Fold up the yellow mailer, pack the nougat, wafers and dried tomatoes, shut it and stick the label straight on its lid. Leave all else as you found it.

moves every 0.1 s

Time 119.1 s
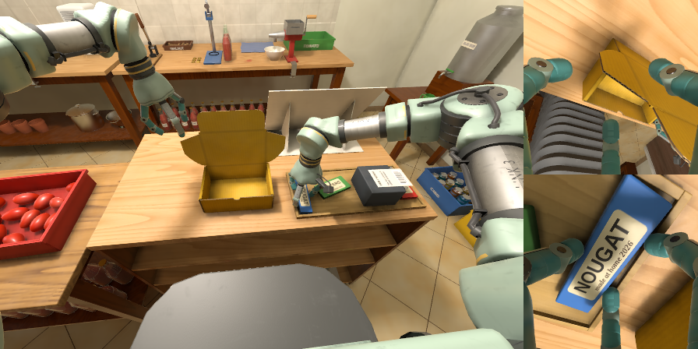C548 R534634351499600499400499498058t500465647i536520647m470518647e591545321 L437583374517598501536493593075t500545646i539477646m461477646e407523306

Rt500496500i489494500m498500500
Ri489494500
R502503500i489494500
Rt500504499i496498499m505497499
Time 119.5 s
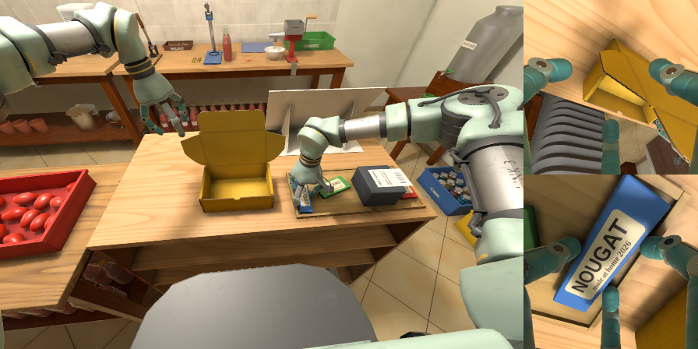C548 R534634351499600499400499498058t500462647i532518647m469518647e591545321 L437583374517598501536493593075t500545646i539477646m461477646e407523306

Rt500510498i490494497m513493497
Rt500514496i484491494m519489494
Rt500514496i483490494
R502502499t500515496i487490496m511489495
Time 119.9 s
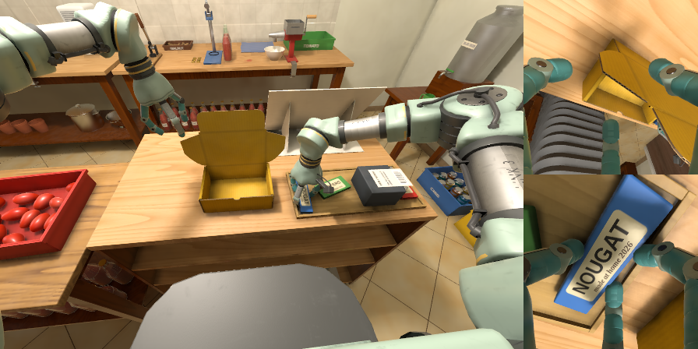C548 R535635351499600499400499498042t500466646i522517644m480516645e591545321 L437583374517598501536493593075t500545646i539477646m461477646e407523305

Rt500515496i494490497m507488496
R502500499t500514497i497489498m506487496
Rm506486496
hold
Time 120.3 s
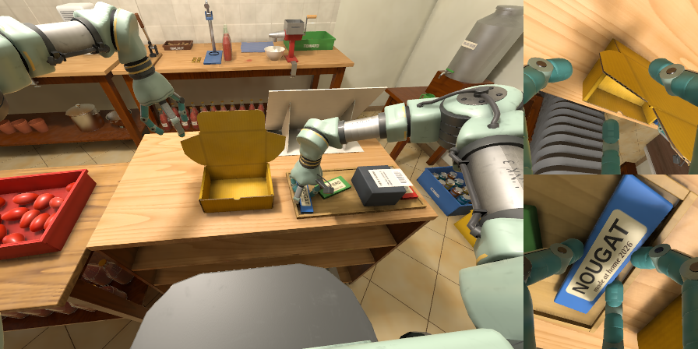C548 R535635351500600500400500498041t500465646i521516645m481515645e591545321 L437583374517598501536493593075t500545646i539477646m461477646e407523305

R502495499t500515496i498489498m505486496
R502486499
R501472499
R500456499t500516495i499490498m503486496
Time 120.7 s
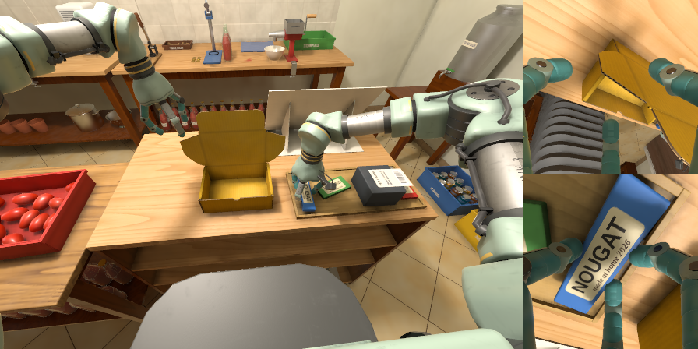C548 R535629351500600500400500498041t500464647i522514645m481514645e592542320 L437583374517598501536493593075t500545646i539477646m461477646e406523305

R497447498500497500500e500466494
R493444497500492500500
R483455497500480500500i500491499m502486497
R469475497500463500500
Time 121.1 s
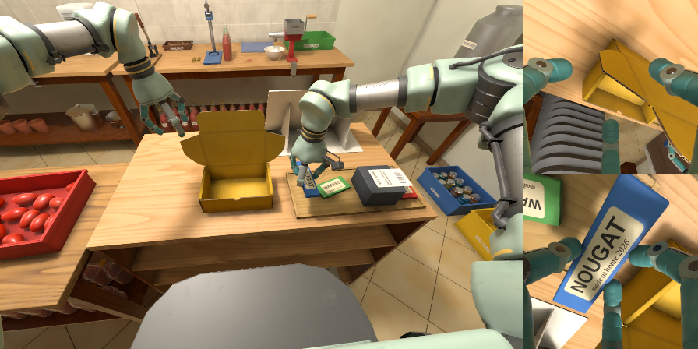C548 R531611351499600500402500482041t500463647i522514645m481513645e591530318 L437582374517598501536493593075t500545646i539477646m461477646e406523305

R458491497500449499500i501490499m501487497
R453498497500443499500
R453499496500442500500
R453499495500442501500
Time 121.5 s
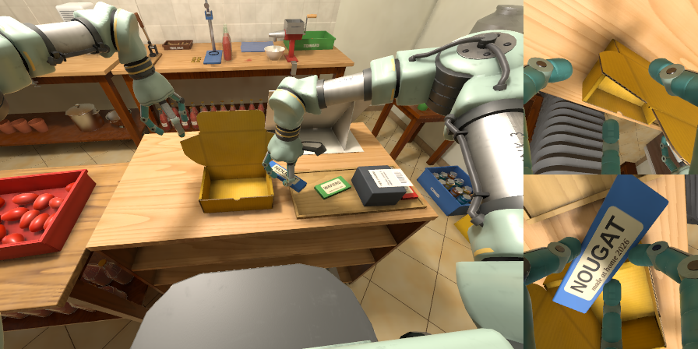C548 R514610350500600499438500421042t500463647i522513645m481513645e577528322 L437583374517598501536493593075t500545646i539477646m461477646e407523305

R452498495500443501500
R449498497501443500500
R446498501501453500500
R445499506500469500500
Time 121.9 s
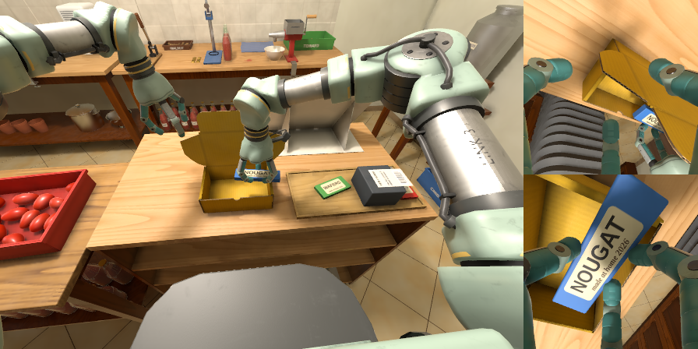C548 R495610350500600500500500400041t500463647i522513645m481513645e560528325 L437583374517598501536493593075t500545646i539477646m461477646e406523305

R451499508500485501500
R461499508500494501500
R476498505
hold
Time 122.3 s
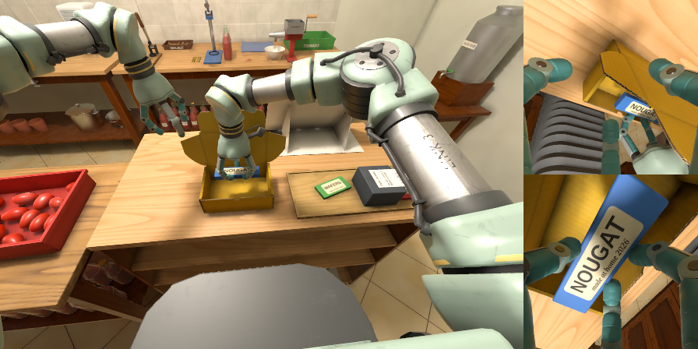C548 R482610353500600499509499400041t500463647i522513645m481513645e545531326 L437583374518598501536493593075t500545646i539477646m461477646e407523305

hold
hold
hold
R501499499501500500500t500518494
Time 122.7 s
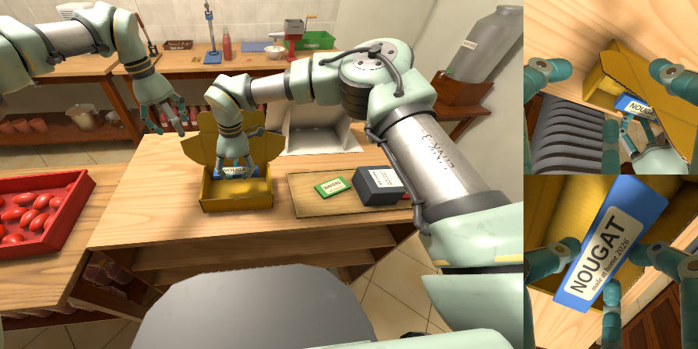C548 R481610353500600500509500400041t500463647i522513645m481513645e544531326 L437583374517598501536493593075t500545646i539477646m461477646e406523305

hold
hold
hold
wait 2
R503498499
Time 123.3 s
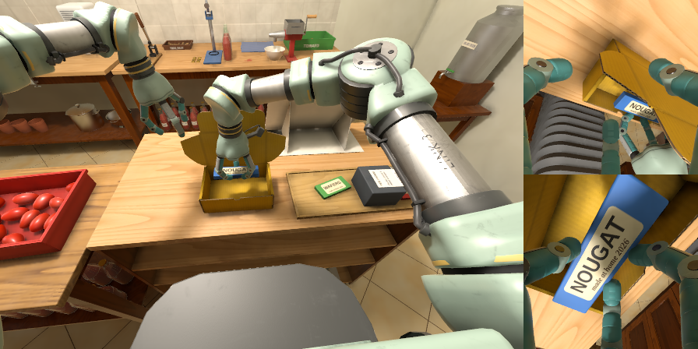C548 R481610353500600500509500400041t500463647i522513645m481513645e544531326 L437583374518598501536493593075t500545646i539477646m461477646e407523305

hold
hold
hold
R501504499
R500512500
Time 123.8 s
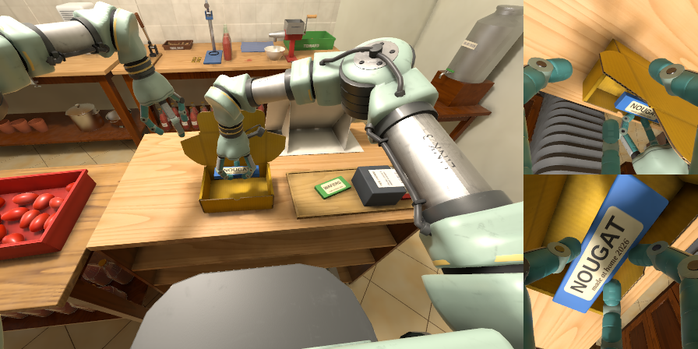C548 R482611353500600500509500400041t500463647i522513645m481513645e544531326 L437583374518598501536493593075t500545646i539477646m461477646e407523305

R500525500
R501536500500501500500
R501544500
R501545499
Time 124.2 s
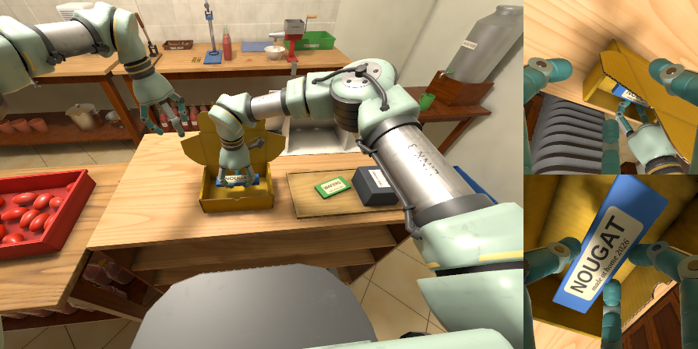C548 R481623354500600500508500400041t500463647i522513645m481513645e542540327 L437583374518598501536493593075t500545646i539477646m461477646e407523305

R501537499
R501526498
R502516498
R502510498
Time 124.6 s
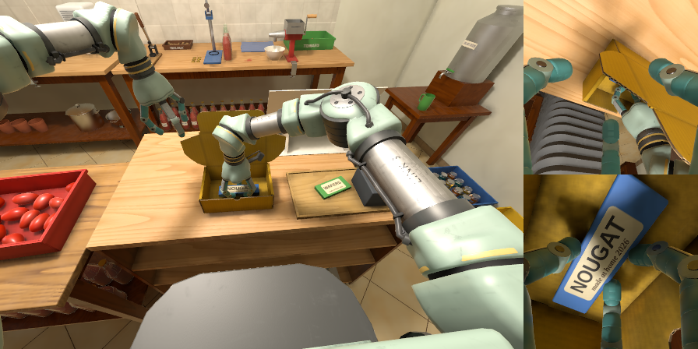C548 R481635354500600500508500400041t500463647i522513645m481513645e541548328 L437583374518598501536493593075t500545646i539477646m461477646e407523305

R501505499
R501501499
hold
hold
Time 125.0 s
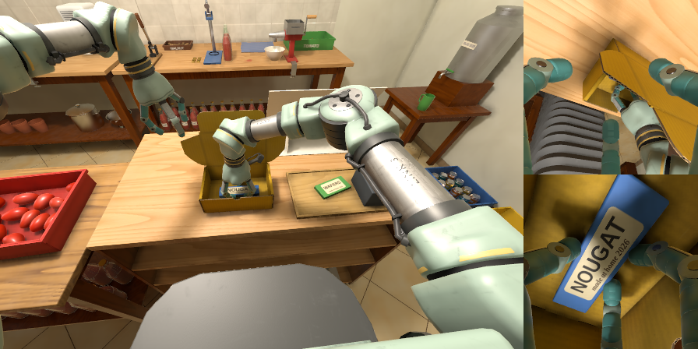C548 R481636354500600501508501400041t500463646i522513645m481513645e541549328 L437583374518598501536493593075t500545646i539477646m461477646e407523305

Rt500509498i500496499m501495499
Rt500500501i499500500m501500500
Rt500498500i501501500m499501500
Rt500497500i503501500m497500500
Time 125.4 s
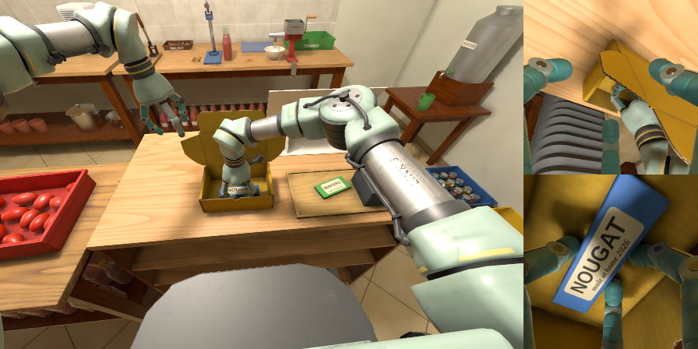C548 R481636354500600500508500400044t500461647i522515645m481515645e541549328 L437583374518598501536493593075t500545646i539477646m461477646e407523305

Rt500497499i504501500m495501500
Rt500493500i512505501m487505501
Rt500485500i519510501m477511501
Rt500484500i520511501m477512501
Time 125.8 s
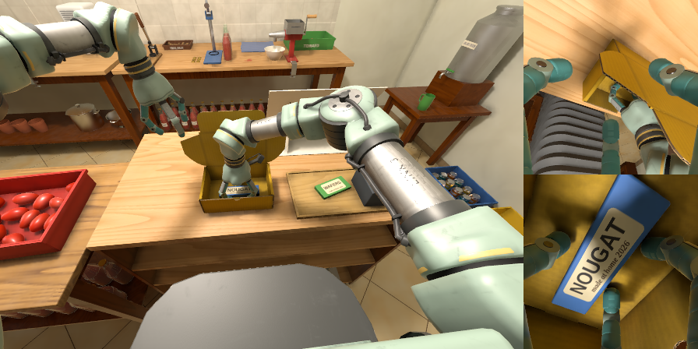C548 R481636354500600500508500400074t500449647i536521646m464521646e541549328 L437583374518598501536493593075t500545646i539477646m461477646e407523305

Rt500491500
Rt500499500i508504500m492504500
hold
Rt500501500
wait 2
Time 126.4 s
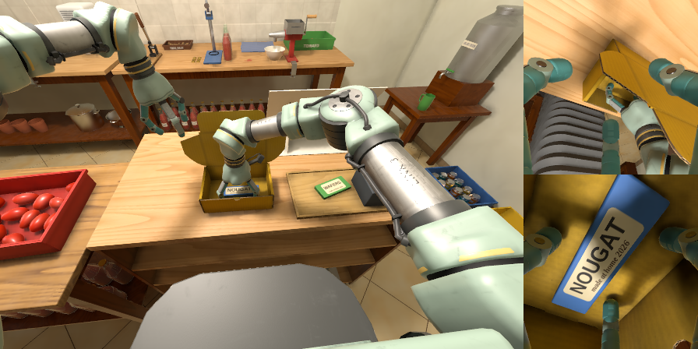C548 R481636354500600500508500400093t500445647i547527647m453527647e541549328 L437583374518598501536493593075t500545646i539477646m461477646e407523305

R501495499
R501487499
R501476499
R502466498
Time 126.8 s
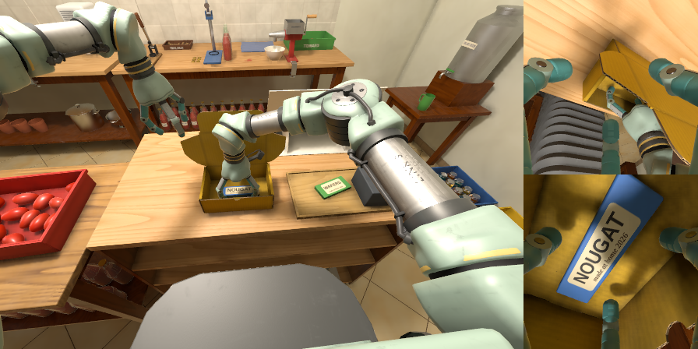C548 R481631354500600500508500400093t500445647i547527646m453527647e542546328 L437583374518598501536493593075t500545646i539477646m461477646e407523305

R502456497
R502448494
R514451490
R535463487
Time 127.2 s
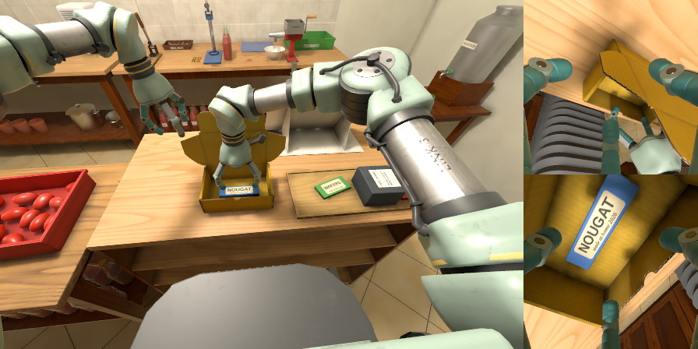C548 R484614352500600501508501400094t500445647i547527646m453527647e545534327 L437583374518598501536493593075t500545646i539477646m461477646e407523305

R557478483499498500500
R570489479499496500500e565482493
R576496477499493500500
R577498479500491500500
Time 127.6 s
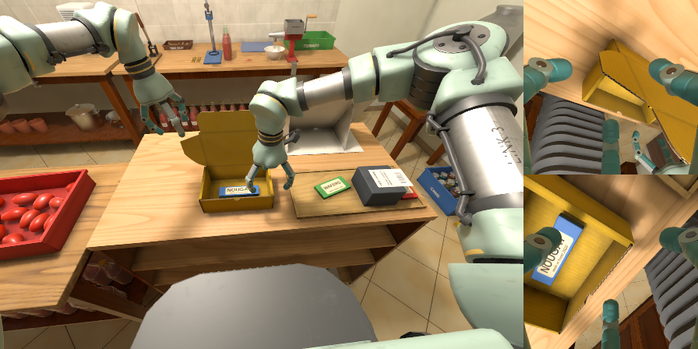C548 R509610345500600500514500401094t500445647i547527646m453527647e568526324 L437583374517598501536493593075t500545646i539477646m461477646e406523305

R578499485500490500500
R579499494500489499500
R579499505499489499500
R578499516499489499500
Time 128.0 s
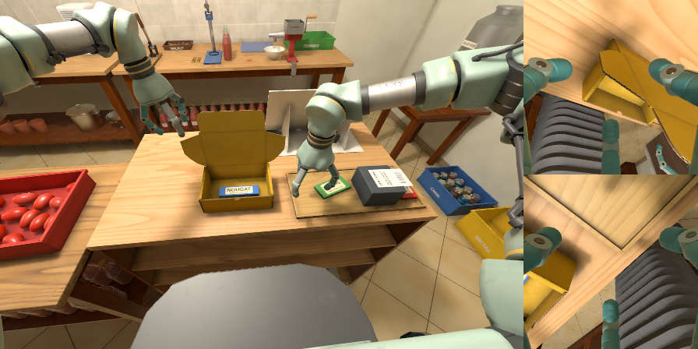C548 R538610344500600500528500404094t500445647i547527646m453527647e594525315 L437583374517598501536493593075t500545646i539477646m461477646e406523305

R575500526500489500500
R571499536500489500500e532513483
R561499538500490499500e519514491
R547499533500493499500
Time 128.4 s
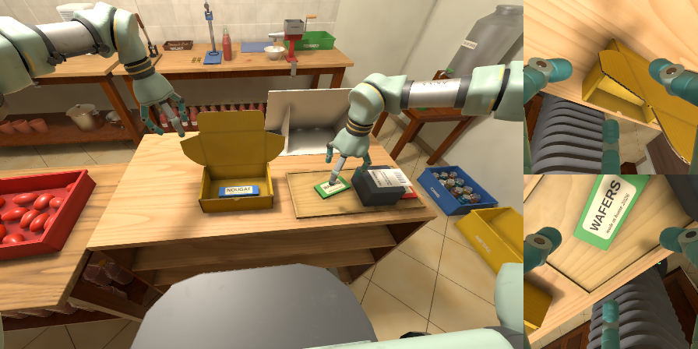C548 R563610356499600500540500408094t500445647i547527646m453527647e608529307 L437583374517598501536493593075t500545646i539477646m461477646e406523305

R529499522500495499500
R514498510
hold
hold
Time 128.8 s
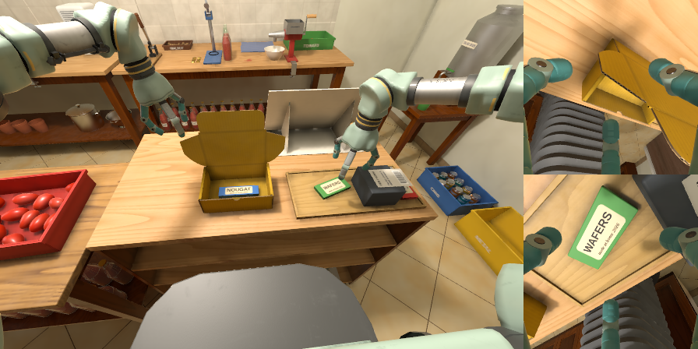C548 R569610361500600499543500410094t500445647i547527646m453527647e610530306 L437583374517598501536493593075t500545646i539477646m461477646e406523305

hold
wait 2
R499499499
R497499499
hold
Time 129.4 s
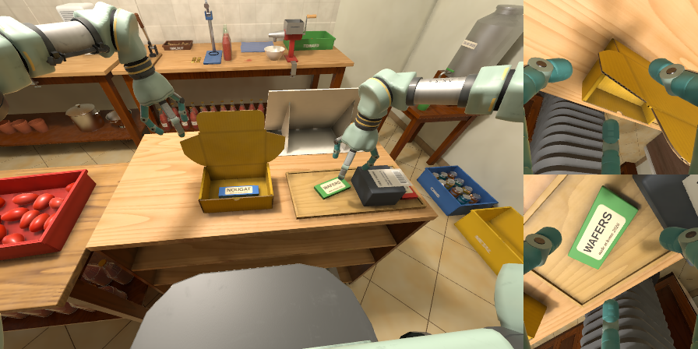C548 R569610361500600499543500410094t500445647i547527646m453527647e609530306 L437583374517598501536493593075t500545646i539477646m461477646e406523305

hold
hold
R494502495
R489506491
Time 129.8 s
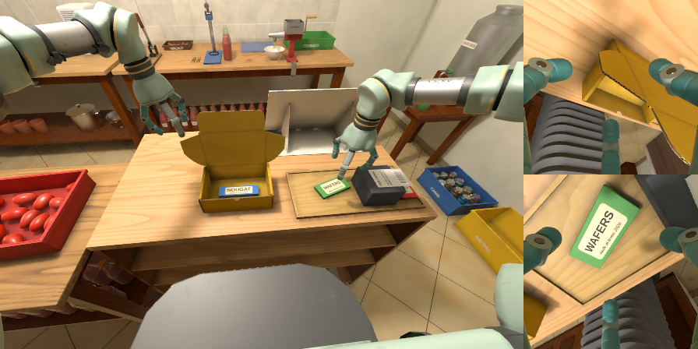C548 R568611360500600500543500409094t500445647i547527646m453527647e609530306 L437583374517598501536493593075t500545646i539477646m461477646e406523305

R485516488
R485525488501501500500
R489537491
R494544495
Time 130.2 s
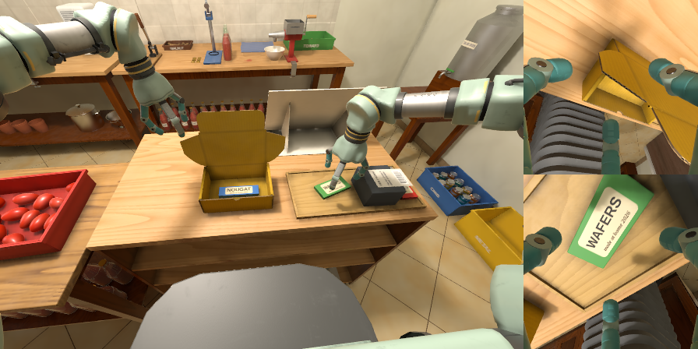C548 R563620357500600500542500409094t500445647i547527646m453527647e608535309 L437583374517598501536493593075t500545646i539477646m461477646e406523305

R499541497
R500533499
R500522499
R499514499
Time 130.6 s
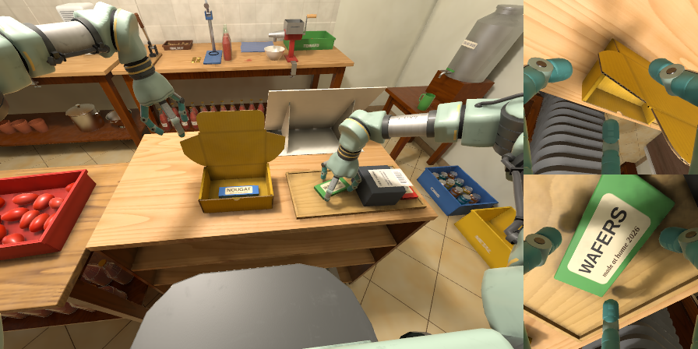C548 R563633357500600500542500409094t500445647i547527646m453527647e607543311 L437583374517598501536493593075t500545646i539477646m461477646e406523305

R499506498
hold
hold
hold
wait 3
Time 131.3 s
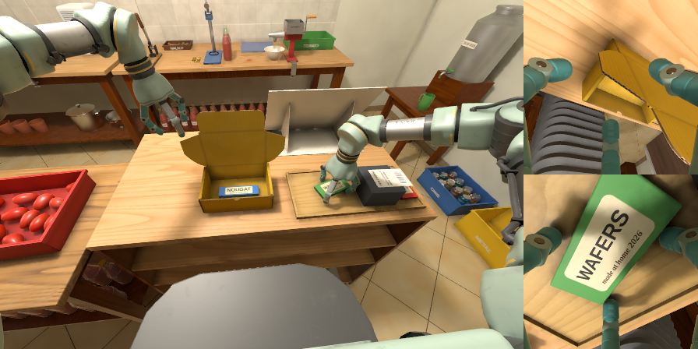C548 R563635356500600500542500409094t500445647i547527646m453527647e607544311 L437583374517598501536493593075t500545646i539477646m461477646e406523305

hold
R500498499t500508500i493496500m507496500
Rt500512500i489494500m510494500
Rt500511500m510494500
R500499499t500507500i490494500m510494500
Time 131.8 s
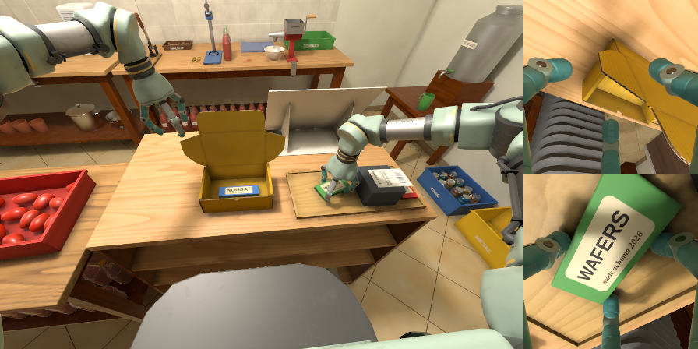C548 R563635357500600500542500409076t500453647i539524647m461524647e607544311 L437583374517598501536493593075t500545646i539477646m461477646e406523305

Rt500504499i496496499m504496499
Rt500510498i491493498m509493498
Rt500515497i488490497m512490497
Ri489490497
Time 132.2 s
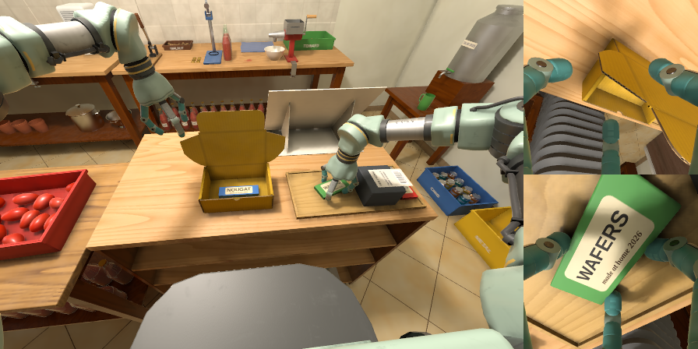C548 R563635357500600500542500409067t500453647i532522646m468522646e607544311 L437583374517598501536493593075t500545646i539477646m461477646e406523305

Rt500519496i490488497m510488497
R499498499i493487497m506488497
Rt500518497i496487498m504487498
hold
Ri498487498m502487498
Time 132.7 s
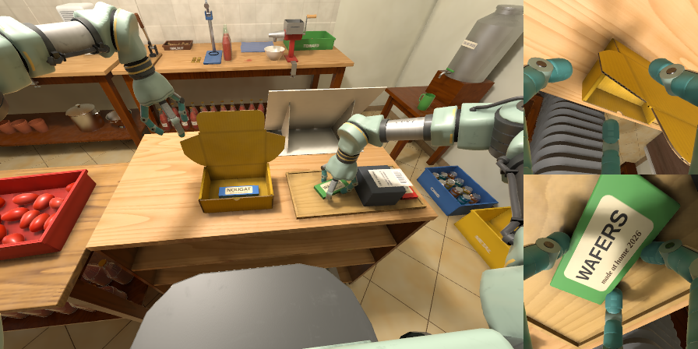C548 R563635357500600500542500409063t500453647i529520645m471520646e607544311 L437583374517598501536493593075t500545646i539477646m461477646e406523305

hold
R500493499i499487498m501487498
R500484499
R500470499i500487498m500486498
R499456499
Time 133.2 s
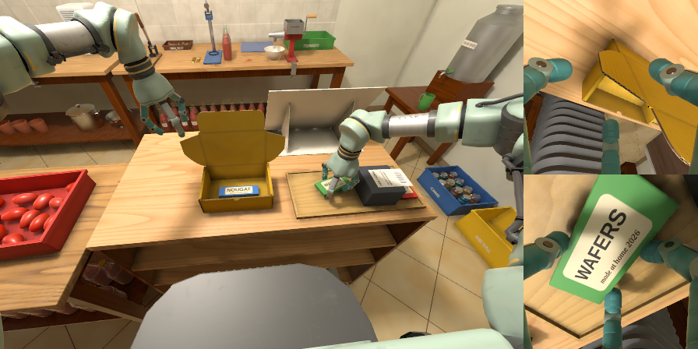C548 R563630357500600500542500409063t500452647i530520645m470520646e607541310 L437583374517598501536493593075t500545646i539477646m461477646e406523305

R497447497i490492497m510492497e499469494
R493445494500501500500
R480457483499503500500
R461475470499506500500i493490497m507489497
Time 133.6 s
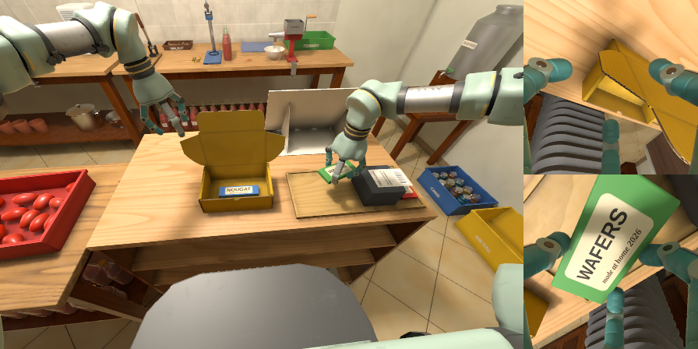C548 R560612355500600500540501409060t500453647i526521645m473522645e608530307 L437582374517598501536493593075t500545646i539477646m461477646e406523305

R444491462499509500500
R434498463500510499500i497489498m504488497
R429499471500511500500
R426499481500511500500
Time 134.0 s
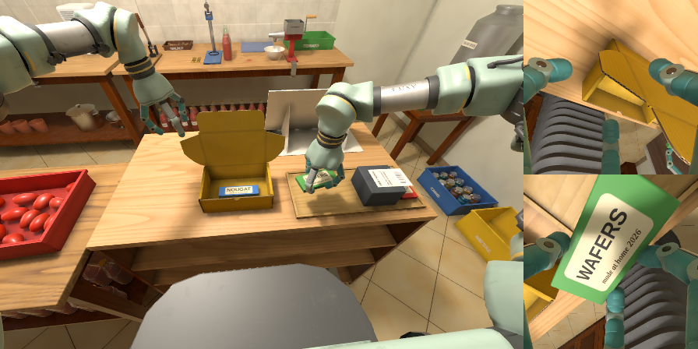C548 R537610342500600500529500404059t500453647i525521645m474521645e597527314 L437583374517598501536493593075t500545646i539477646m461477646e406523305

R425499493500512501500i498489498m503487498
R425499504500512500500e431503526
R427498514500511501500
R430498522500509501500
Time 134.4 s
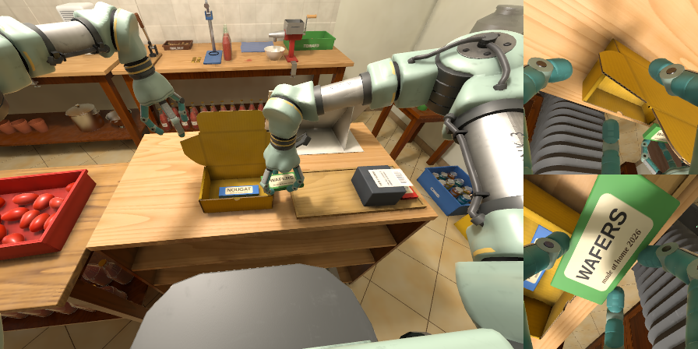C548 R510610343501600500515500401059t500453647i525520645m474521645e573528323 L437583374517598501536493593075t500545646i539477646m461477646e406523305

R435498523500507501500
R441499521
R451498515i499488498m503486497
R463498511
